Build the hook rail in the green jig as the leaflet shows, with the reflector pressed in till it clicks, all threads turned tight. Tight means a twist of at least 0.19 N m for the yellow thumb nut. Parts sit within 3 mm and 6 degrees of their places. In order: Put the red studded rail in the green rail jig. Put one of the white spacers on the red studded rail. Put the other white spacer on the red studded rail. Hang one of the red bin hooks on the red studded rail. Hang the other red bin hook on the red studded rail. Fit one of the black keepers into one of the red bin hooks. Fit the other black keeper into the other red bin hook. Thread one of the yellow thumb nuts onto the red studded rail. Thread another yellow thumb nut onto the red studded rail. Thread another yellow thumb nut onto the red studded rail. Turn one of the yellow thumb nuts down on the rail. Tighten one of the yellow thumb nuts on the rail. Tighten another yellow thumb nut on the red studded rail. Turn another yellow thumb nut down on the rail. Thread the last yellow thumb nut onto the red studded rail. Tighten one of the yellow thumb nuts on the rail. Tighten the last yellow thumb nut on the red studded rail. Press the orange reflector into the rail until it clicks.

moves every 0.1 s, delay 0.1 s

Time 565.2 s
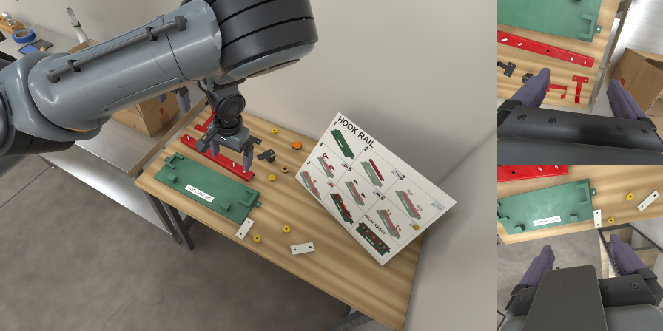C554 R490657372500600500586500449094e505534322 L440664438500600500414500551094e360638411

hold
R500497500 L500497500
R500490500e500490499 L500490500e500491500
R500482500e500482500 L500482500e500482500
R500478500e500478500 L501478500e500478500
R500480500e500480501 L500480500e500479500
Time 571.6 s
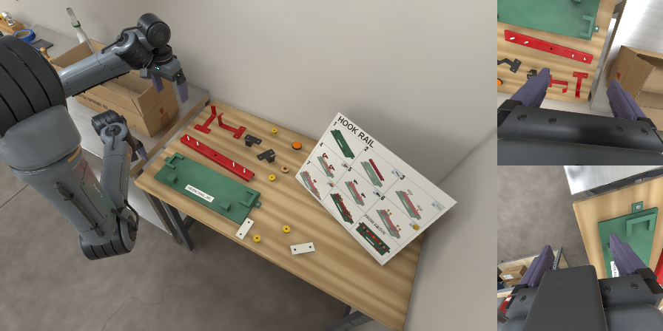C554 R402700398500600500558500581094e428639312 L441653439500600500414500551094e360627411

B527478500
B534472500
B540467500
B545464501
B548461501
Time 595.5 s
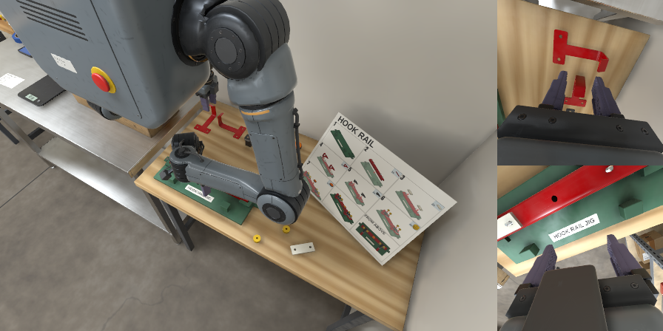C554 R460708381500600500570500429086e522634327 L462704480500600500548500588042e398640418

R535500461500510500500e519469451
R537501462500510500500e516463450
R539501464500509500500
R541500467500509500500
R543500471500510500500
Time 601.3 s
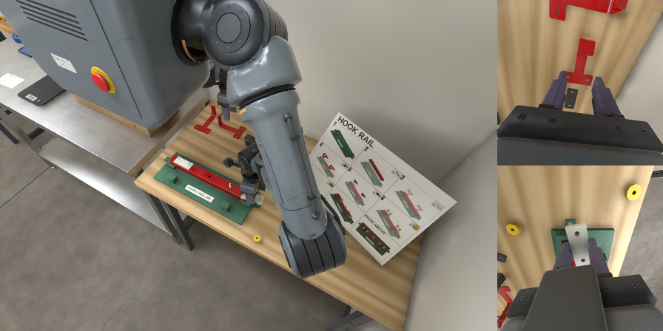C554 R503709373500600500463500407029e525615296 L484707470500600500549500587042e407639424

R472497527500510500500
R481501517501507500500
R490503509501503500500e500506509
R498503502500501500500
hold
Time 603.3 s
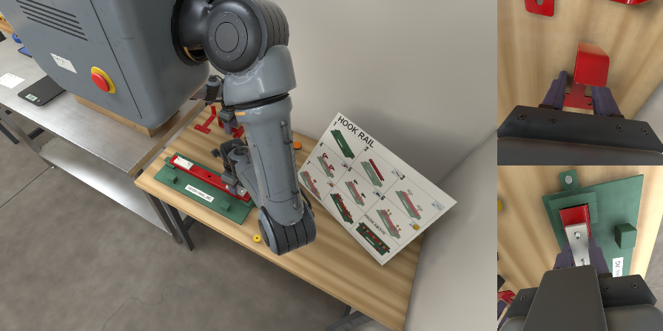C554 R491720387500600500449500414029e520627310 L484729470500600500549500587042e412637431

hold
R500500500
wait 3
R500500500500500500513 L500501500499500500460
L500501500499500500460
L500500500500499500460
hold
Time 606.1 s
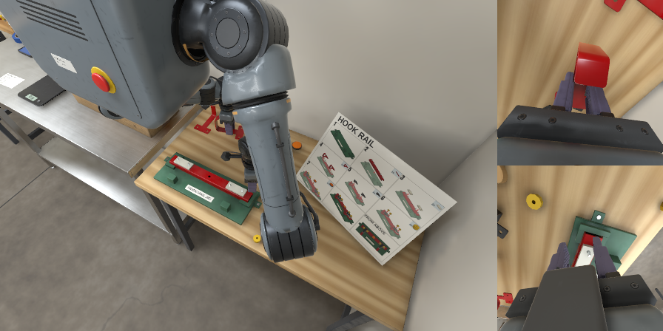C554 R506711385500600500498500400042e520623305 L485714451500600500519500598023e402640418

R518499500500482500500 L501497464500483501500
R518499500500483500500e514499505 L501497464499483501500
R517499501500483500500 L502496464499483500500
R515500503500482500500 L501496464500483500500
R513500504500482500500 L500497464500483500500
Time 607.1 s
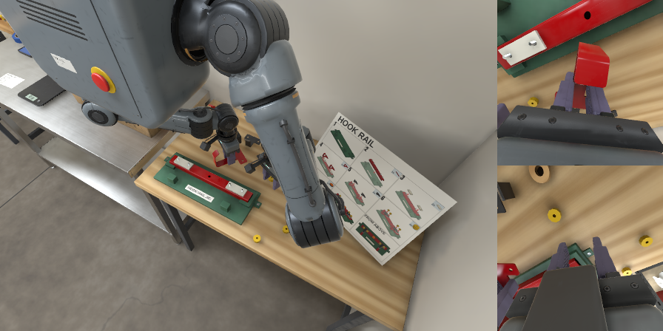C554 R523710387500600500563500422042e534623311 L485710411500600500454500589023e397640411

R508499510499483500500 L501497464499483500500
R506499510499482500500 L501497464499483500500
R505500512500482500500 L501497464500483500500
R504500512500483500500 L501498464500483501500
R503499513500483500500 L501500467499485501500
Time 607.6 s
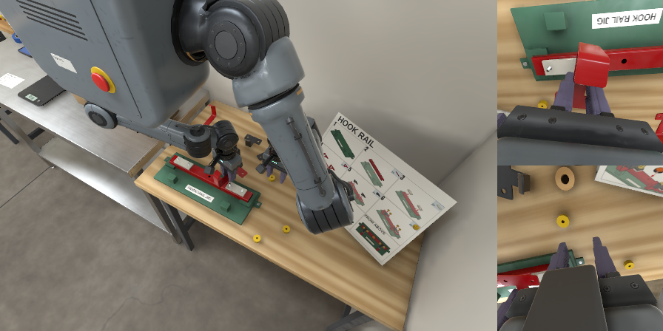C554 R527710393500600500587500451042e541624320 L485708389500600500425500566023e403640407

R502499514500482500500 L501502472500487500500
R501500516500482500500 L500504480500491500500
R500500517500483501500 L500505489500495500500
R499499518500483501500 L500503496
R499499518500482500500
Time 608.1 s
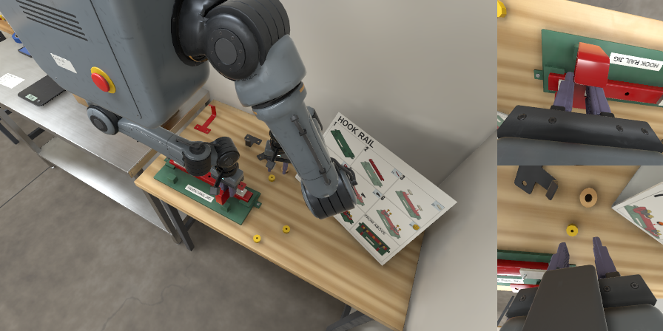C554 R528710401500600500598500479042e543625328 L485710377499600500415500552023e405639401

R498500519500482500500 L500500500
R498500519500483500500
R498500518500483500500
R498500518500482500500
R498501518500482500500
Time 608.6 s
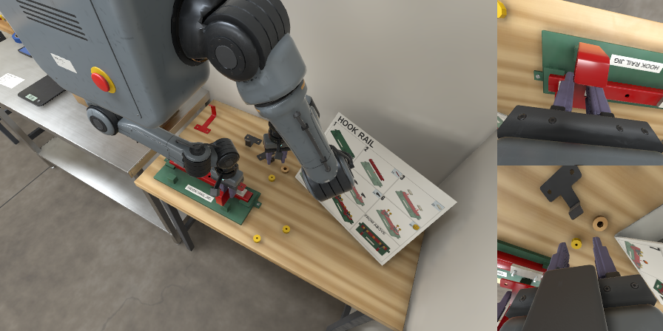C554 R528710411500600500599500514042e545627340 L485710377500600500414500552023e405639401

R498502519500483500500
R498503517500484500500
R498504515501486500500
R499505510501490500500
R500505505500495500500
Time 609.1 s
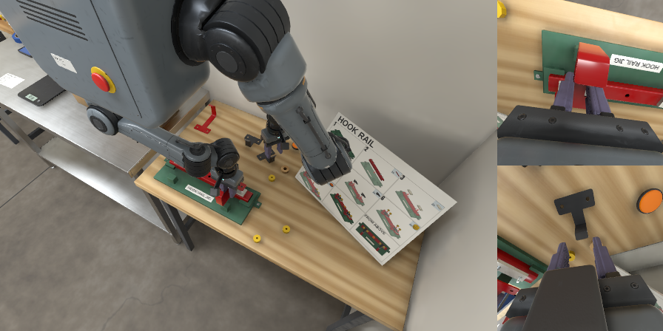C554 R527711421500600500590500544042e547628350 L485710377500600500415500552023e405639401

R500503503500498500500
R500501501
hold
hold
R500508500 L501504500500499500500
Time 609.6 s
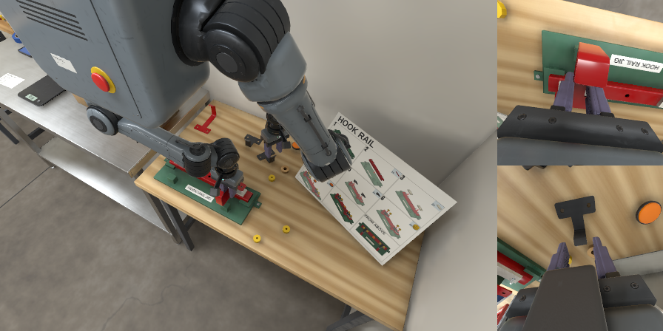C554 R527713423500600500587500549042e547627351 L485710377500600500415500552023e405639401

R500516499 L501508501
R499520498 L501509500500499499500
R499519500 L501508500
R500515500 L500507500
R501509500 L500506501
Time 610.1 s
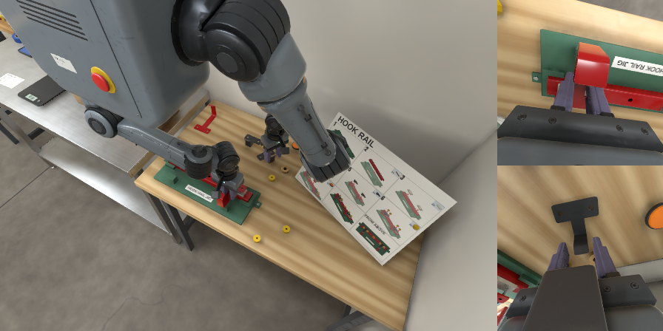C554 R526721422500600500587500549042e546628352 L486714377500600500414500551023e405638398

R500504500 L500507500
L500508500
L500506500
L500504500
L500502500
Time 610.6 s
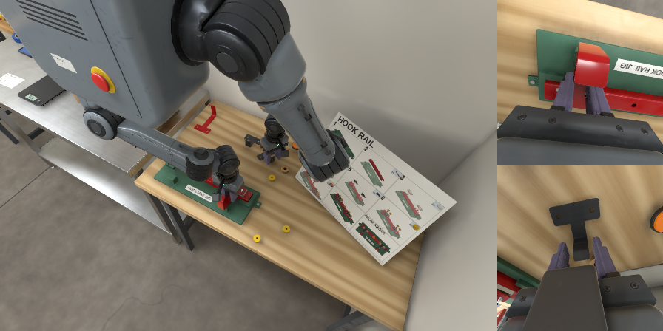C554 R526723422500600500587500549042e546628352 L486718377500600500414500551023e405638396

hold
hold
L500500500500500500519
hold
hold
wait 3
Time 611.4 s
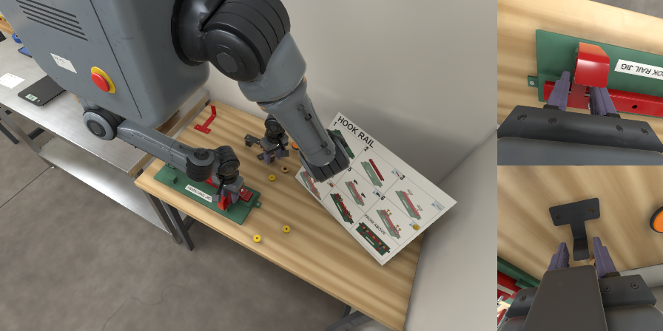C554 R526723422500600500587500549042e546628352 L486719377500600500414500551041e405637395

hold
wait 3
L500495501
L500487503
L496483514
L490486531
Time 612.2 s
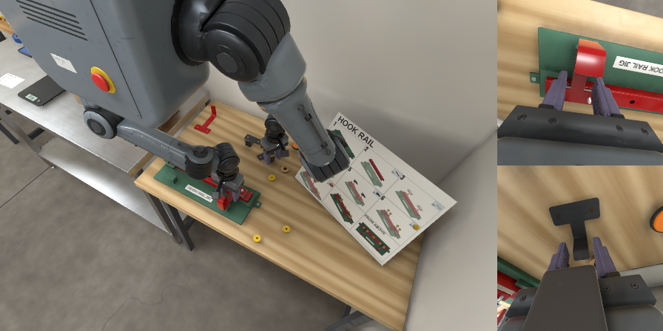C554 R527723422500600500587500549042e546628352 L486715379501600500414501551042e405638397

L486490544
L485493550
L485495551
L485496551500499500500
L484496551
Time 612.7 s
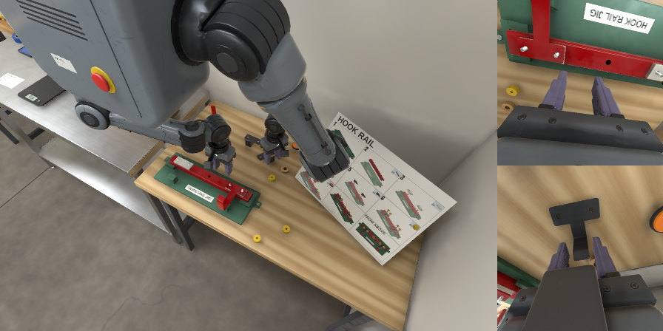C554 R526723422500600500587500549042e546628352 L478710404501600500414501550042e394640408

L484497551
L485497552
L485496552501499501500
L485496551
L485496551
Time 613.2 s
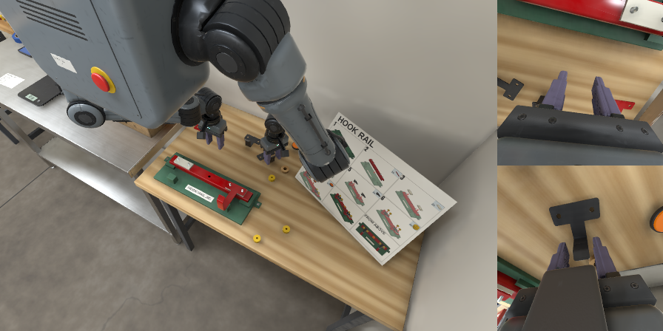C554 R526723422500600500587500549042e546628352 L470708433500600500413500549042e387639409

L485496551
L485495551
L484496551
L485497551500499500500
L486499548
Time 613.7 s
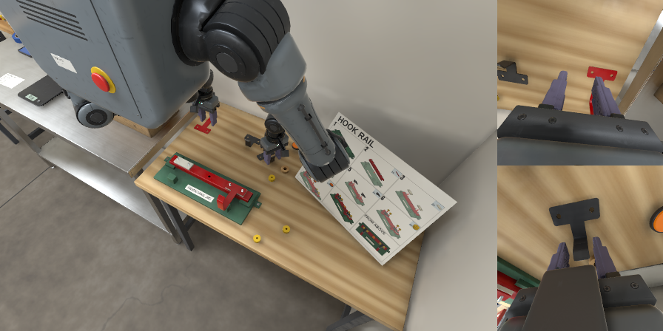C554 R526723422500600500587500549042e546628352 L462705462500600500413500549042e390640409

L488501543
L490504532
L494505519
L497505508
hold
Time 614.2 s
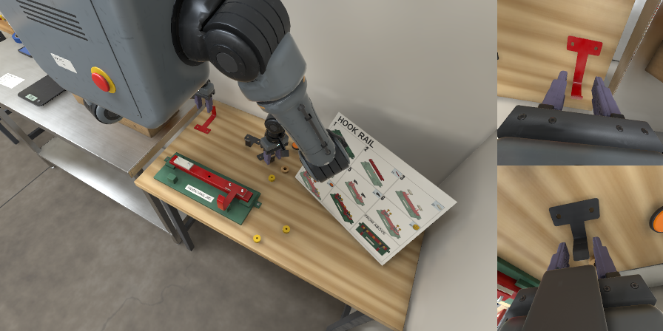C554 R526723422500600500587500549042e546628352 L457707480500600500413500549042e397640414

hold
hold
L500510501
L501521501
L501529500
L501532501
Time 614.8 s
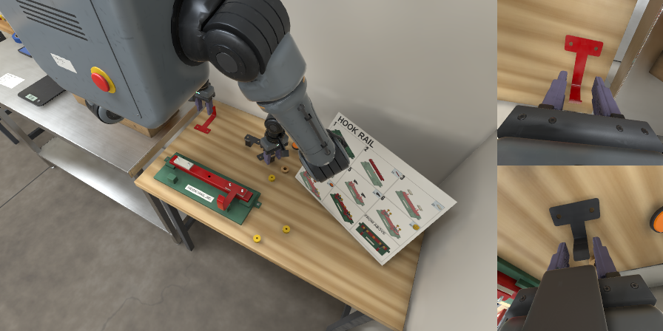C554 R526723422500600500587500549042e546628352 L457712480500600500412500548042e399640413

L500531501
L500528501501500500500
L500520500
L500512500
L500506500
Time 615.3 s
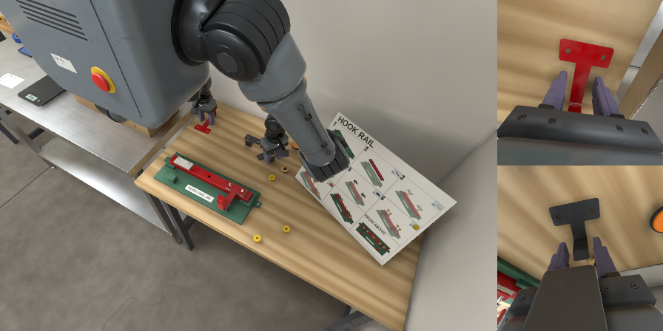C554 R526723422500600500587500549042e546628352 L457728480500600500412500548042e405640415

hold
hold
R500500500500500499460 L500500500500500500460
R500500500500500499460 L500500500500500500460
R500500500500500500460 L500500500500500500460
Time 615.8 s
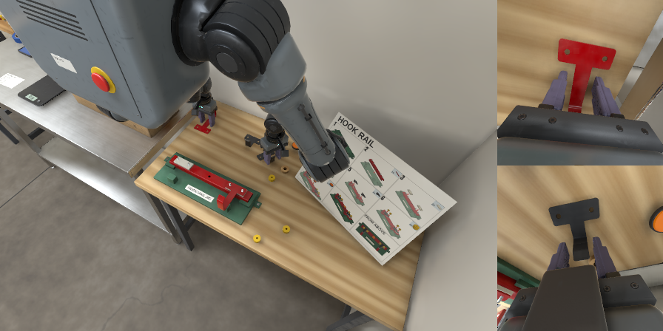C554 R526723422501600500587499549042e546628352 L457729480500600500413500548042e406640415

hold
R500500500500500500467 L500500500500500500472
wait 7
R500499500 L500499500
R500492499 L500493499
R501485496500502500500 L499487498500502500500
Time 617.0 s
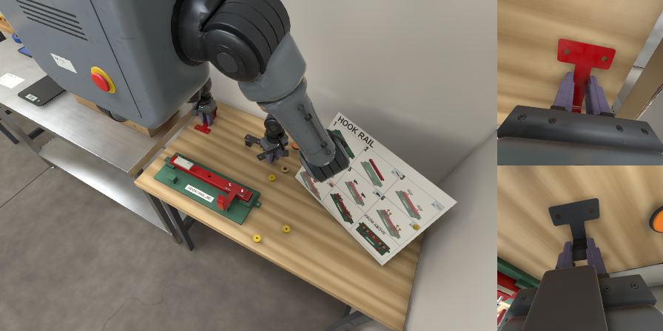C554 R526723422500600500587500549024e546628352 L457729480500600500412500548023e406640415

R502484482500506500500 L498487495500507500500
R501485467500511500500 L497490491500512500500
R502487456500515501500 L497493486500516500500
R502488452500517501500 L496494486500517500500
R500490453500517500500e508482458 L496494486500518500500
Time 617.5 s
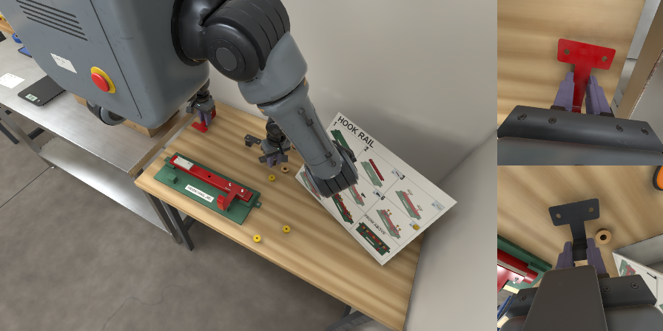C554 R527715409500600500594500534024e548626338 L456723476500600501422499563023e399640412

R497491455499517500500 L496495486500518500500
R492491460500517500500 L495496486500517500500
R485490465500517500500 L496496486499517500500
R477490471500517500500 L496496486499518500500
R472491478500518500500 L496496486500518500500
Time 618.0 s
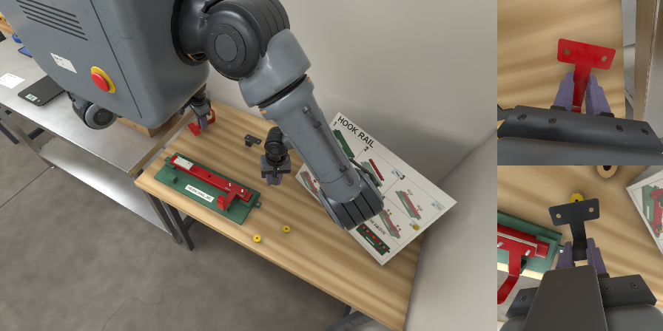C554 R523709385500600500600500501024e549616316 L453721468500600500448500585023e391640408

R464491483500518500500 L495496486500518500500
R458491488500517500500 L495496486500518500500
R453491493500517500500 L496496486500517500500
R452492496500517500500 L495497486500517500500
R455495497501515500500 L495497486500518500500
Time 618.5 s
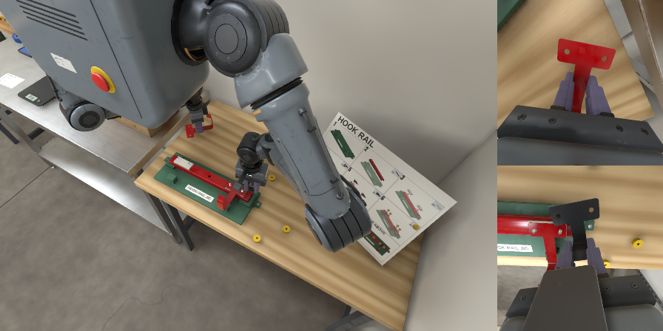C554 R502704377500600500595500467024e540617307 L451719460500600500480499598023e383639405

R463498497501512500500 L496497486499518500500
R477502498500508501500 L497497486499517500500
R488505499500504501500 L496496486500517499500
L495497485500518500500
R500501500 L496497486500518500500
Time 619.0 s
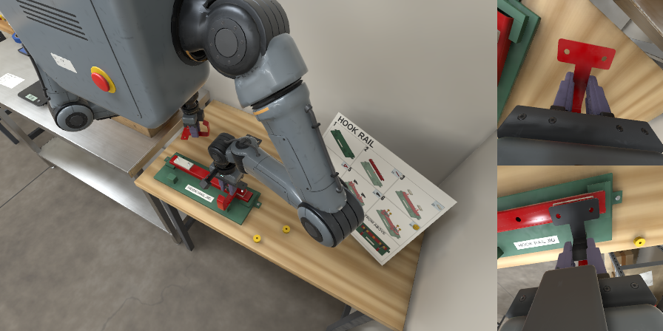C554 R485704376500600500586500449024e540620312 L448717452500600500514500599023e376637403

L497496487500518500500e490497495
L496496485499518500500e490497495
L496497485499517500500e488497500
L495496488500517500500e487496503
L495497486500518500500e488496502
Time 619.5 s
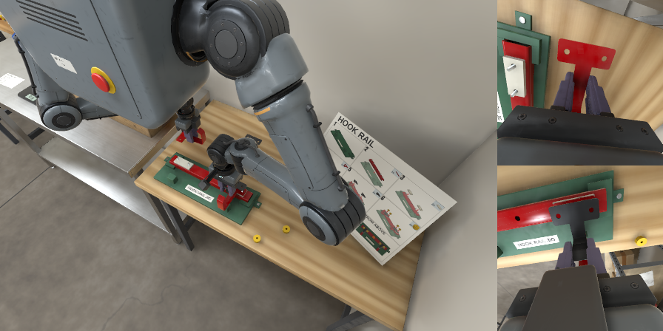C554 R485705376500600500586500449024e541620312 L446715444500600500547500588023e369635403

L496497485500518500500
L496497486500517500500
L496496486500517500500
L496496485500518500500
R500499500500501500500 L495497486500518500500
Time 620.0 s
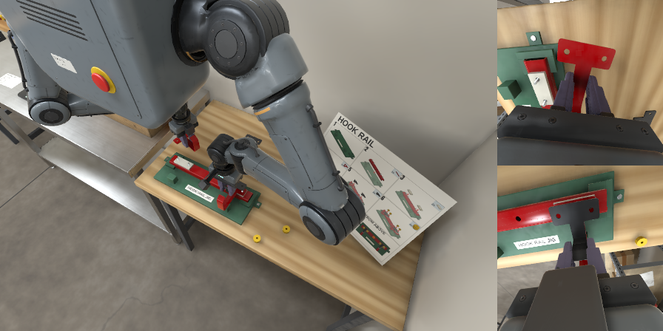C554 R485705376500600500586500449024e541620312 L443713437500600500574500567023e362633406

L496497487499517500500
R500500500 L496496486499517500500
L496497485500518500500
L496497486500518500500
L496496486500518500500
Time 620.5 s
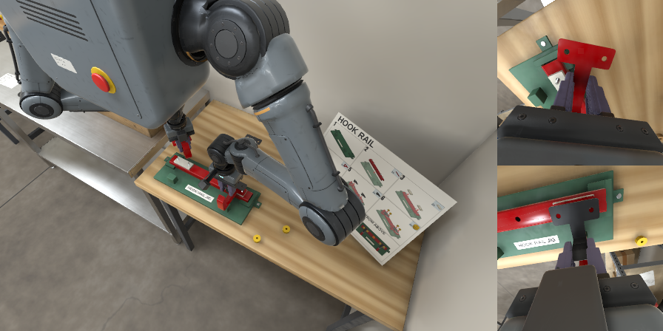C554 R485705376500600500586500449024e540620312 L440712428500600500593500537023e357631412

L496497485500517500500
L495497486500517500500
L496497486499518500500
L496497486499518500500
L496497485500518500500
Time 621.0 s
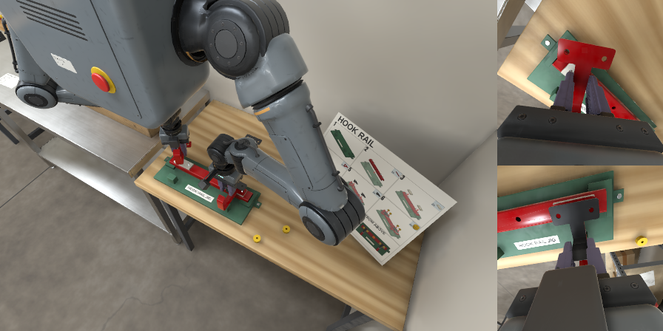C554 R485705376500600500586500449024e540620312 L438710421500600500600500504023e353629419

L496498486500517500500
L496498487500517500500
L496499485500518500500
L495500486500518500500
L496501487499516500500
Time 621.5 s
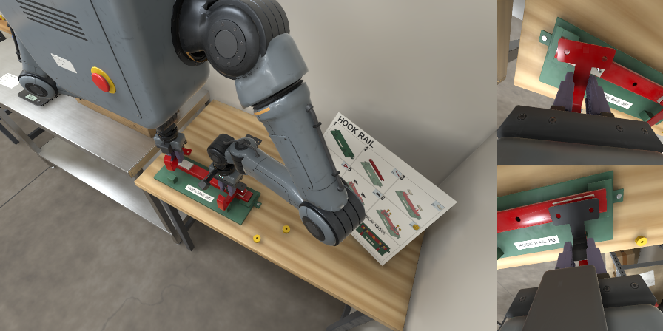C554 R485705376500600500586500449024e540620312 L435709413500600501595500469023e353627430

L497501489499513500500
L497503492500509500500
L498504496500505500500
hold
hold
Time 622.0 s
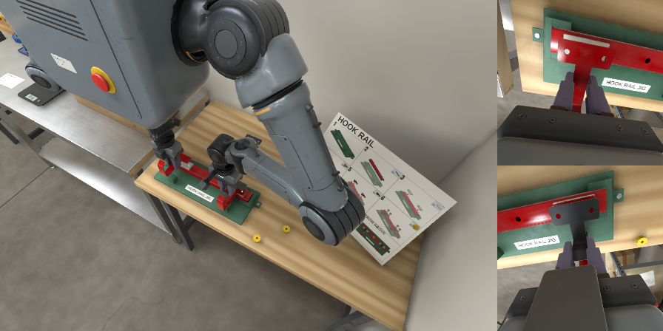C554 R485705376500600500586500449024e540620312 L434710408500600500586500449023e355626437

hold
hold
L501504501
L501508501
L501509501500501500500
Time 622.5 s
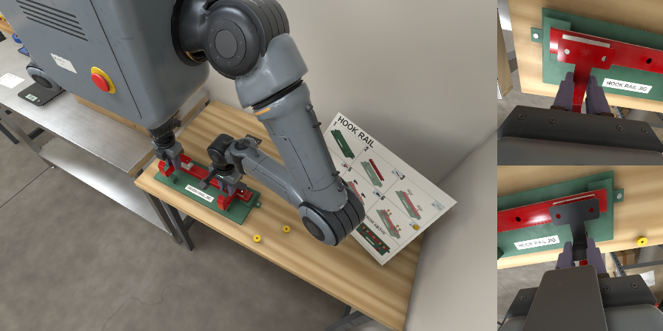C554 R485705376500600500586500449024e540620312 L434712408500600500586500449023e356627437

L501508501
L500507500
L500507500
L500507500
L500507500
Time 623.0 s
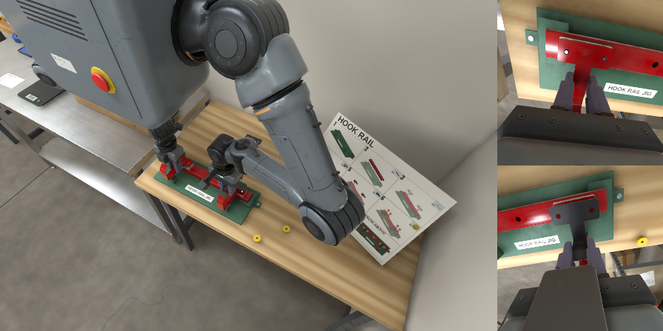C554 R485705376500600500586500449024e540620312 L434716408500600500586500449023e358627439

L499506500
L500504500
L500502500
hold
hold
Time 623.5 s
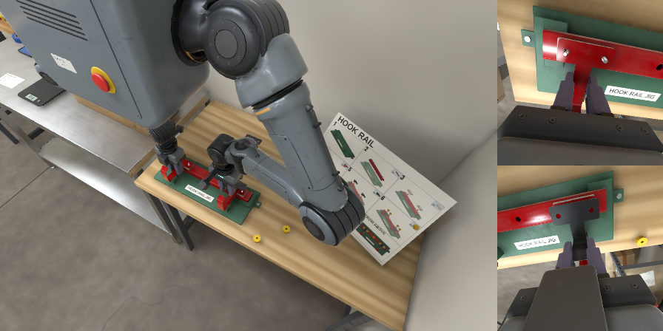C554 R485705376500600500586500449024e540620312 L434719408500600500586500449023e359627441

R500503500 L500501500500500500519
R500507500
R500509500501499499500
R500509500
R501507500500500500500
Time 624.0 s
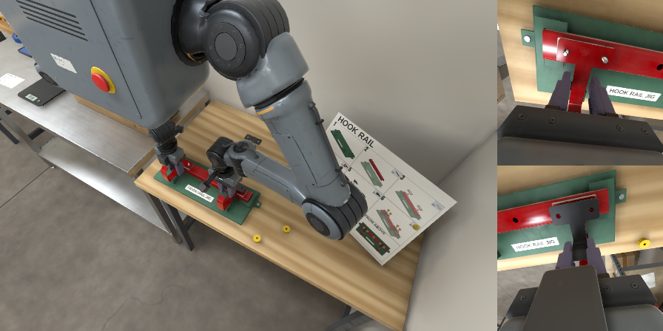C554 R484708376501600500586500449024e542620315 L434719408500600500586500449039e359627441

R499506499 L500498500
R499506500 L500491500
R500506501 L504484503e494501487
R500505500 L519485510e502508476
R500504500 L533490516
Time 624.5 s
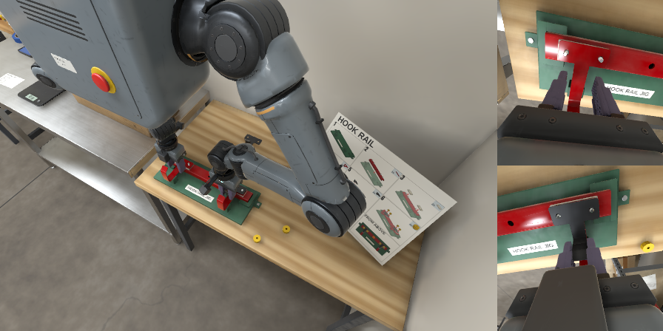C554 R484712376500600500586500449024e543621317 L437714410500600500586500448042e359629435

L542493522
L543495524
L543497524
L544498525
L545498525
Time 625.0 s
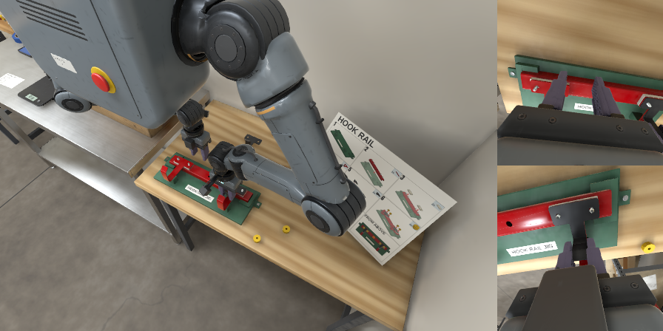C554 R484712376500600500586500449024e543621317 L459711421500600499586500449042e373637423

L545497525
L545497525
L544498525
L544498524
L542499523
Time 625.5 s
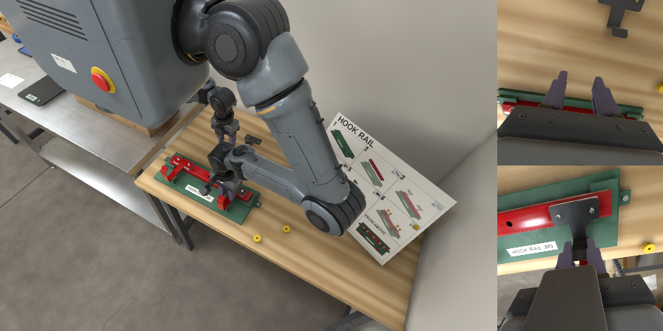C554 R484712376500600500586500449024e543621317 L484710434500600500586500449042e399640424

L538502521e536492517
L531504518
L520505511
L510505506
L503504501
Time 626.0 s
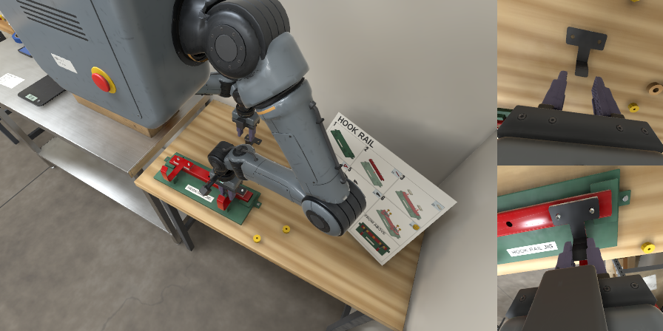C554 R484712376500600500586500449024e543621317 L501712443500600500586500449042e418635432

L501502500
hold
hold
R500501500500500500518 L500507501
L501515502
L501519502
